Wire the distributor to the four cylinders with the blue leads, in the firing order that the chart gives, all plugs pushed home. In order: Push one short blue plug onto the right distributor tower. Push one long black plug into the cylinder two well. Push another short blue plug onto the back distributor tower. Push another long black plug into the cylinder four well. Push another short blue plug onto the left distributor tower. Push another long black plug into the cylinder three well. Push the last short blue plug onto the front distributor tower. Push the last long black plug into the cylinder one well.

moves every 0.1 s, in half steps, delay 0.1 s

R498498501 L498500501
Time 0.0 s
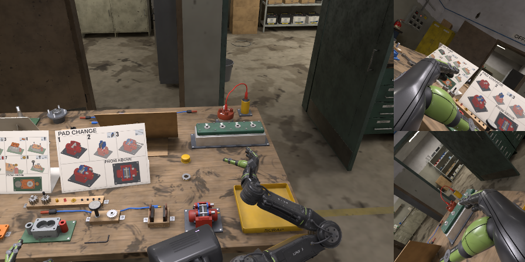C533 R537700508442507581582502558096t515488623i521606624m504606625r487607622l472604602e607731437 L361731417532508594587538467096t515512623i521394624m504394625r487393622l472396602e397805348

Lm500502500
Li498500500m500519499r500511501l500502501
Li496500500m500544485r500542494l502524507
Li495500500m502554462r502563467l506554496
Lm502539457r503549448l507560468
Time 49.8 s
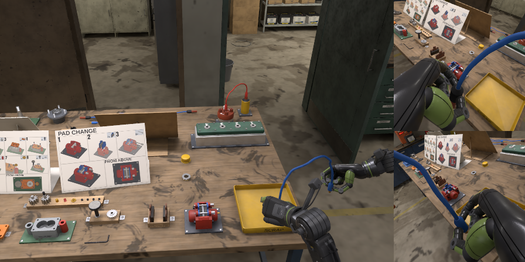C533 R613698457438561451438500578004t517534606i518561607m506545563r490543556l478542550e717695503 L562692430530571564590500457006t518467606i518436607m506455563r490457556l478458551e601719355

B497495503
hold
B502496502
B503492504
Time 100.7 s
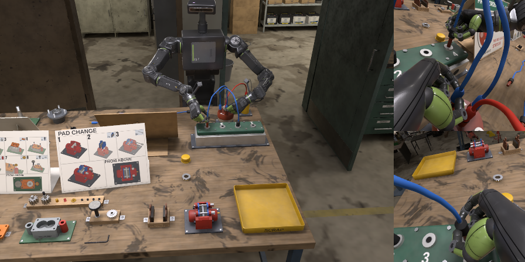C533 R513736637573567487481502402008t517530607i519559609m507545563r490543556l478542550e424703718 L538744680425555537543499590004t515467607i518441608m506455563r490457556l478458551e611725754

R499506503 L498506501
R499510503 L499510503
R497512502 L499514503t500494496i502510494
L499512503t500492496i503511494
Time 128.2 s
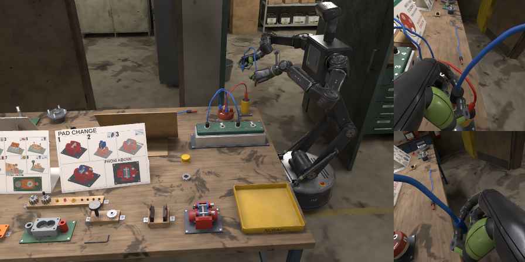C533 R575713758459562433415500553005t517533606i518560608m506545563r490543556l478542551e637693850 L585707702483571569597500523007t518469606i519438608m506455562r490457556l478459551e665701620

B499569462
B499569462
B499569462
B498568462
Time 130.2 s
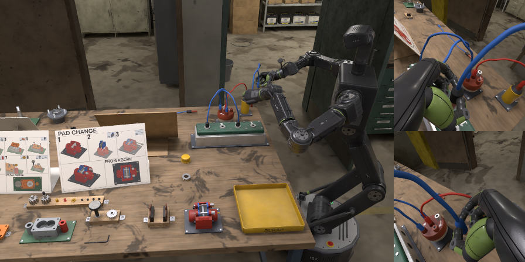C533 R587713695432562460449500586005t517533606i518560608m506545563r490543556l478542551e684693748 L569707641517571569597500476007t518469606i519438608m506455562r490457556l478459551e603701531

B498526486
B499523488
B500518490
B499514492
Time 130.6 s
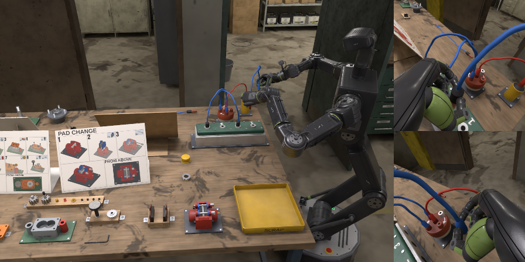C533 R587713690431562463452500588005t517533606i518560608m506545563r490543556l478542551e686693739 L567707636520571568596500472007t518469606i519438608m506455562r490457556l478459551e596701526

B499510495
B500505497
hold
hold
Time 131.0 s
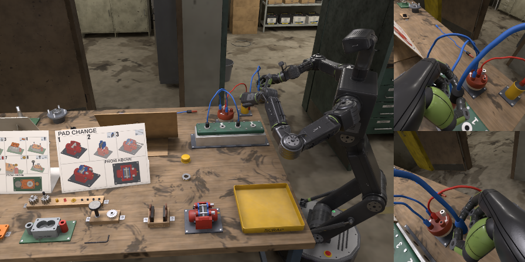C533 R586713688430562464454500589005t517533606i518560608m506545563r490543556l478542551e686693736 L566707634521571568596500471007t518469606i519438608m506455562r490457556l478459551e594701524

hold
hold
hold
R492504495500506500500 L490504495498498501500
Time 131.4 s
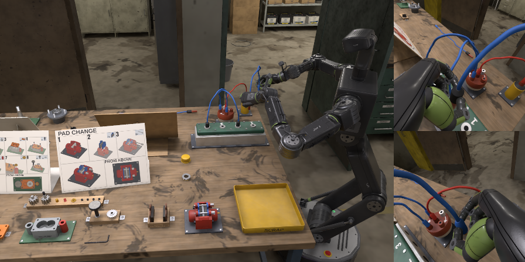C533 R586713689430562463454500589005t517533606i518560608m506545563r490543556l478542551e686693736 L566707635521571568596500471007t518469606i519438608m506455562r490457556l478459551e594701524

R480514494501516502500 L474510493494498502500
R467524493501524502500 L457518489489496502500
R459530491501530502500t501506498 L444524486488494503500
R455530489501534502500t501505498 L440526484489492505500
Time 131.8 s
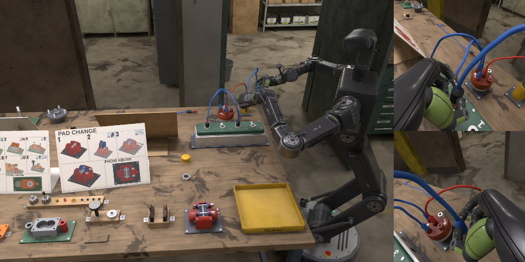C533 R581717688426561473466500594004t517533606i518560608m506545563r490543556l478542551e674697731 L559711633518575564596500473007t518469606i519438608m506455562r490457556l478459551e594701526

R459528488501534502500t501506498e424522452 L440526484489492505500
R464524488502534503500e429518449 L440526484486492504500t501496499
R467518490502534503500t501505498e435516447 L443524485486494504500t502495498i501509495
R475516490501534502500 L442524488487494506500t501493497i501510494
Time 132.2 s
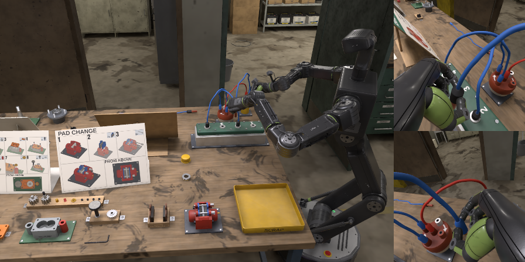C533 R570724686420560496494499600005t518533606i518560608m506545563r490543556l478542551e659702720 L543718629512582556598500479007t519469607i519439608m506455562r490457556l478459551e592701529

R482514490501532502500 L443526489489492505500t501494498i501508496l500499500
R488514489499528503500 L450530492488492503500t500493497i502509495
R492518491499524503500t500505498 L462534496491494504500t500491496i502510494
R491528497501516502500 L477538505495498503500t500489495i502512493
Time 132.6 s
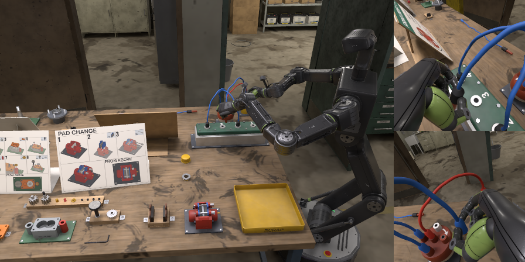C533 R566728685420559513515499599005t518533606i518560608m506545563r490543556l478542551e650706709 L531726627508586550599501483007t519469607i518439607m506455562r490457556l478458551e590702534

R488536500501508502500e494538473 L490542511497498502500t500491496i502511494
R489536502e504546476 L500536514t499495498i501507496
R494528502e507542481 L503528512
R499514503 L504514507t500495498
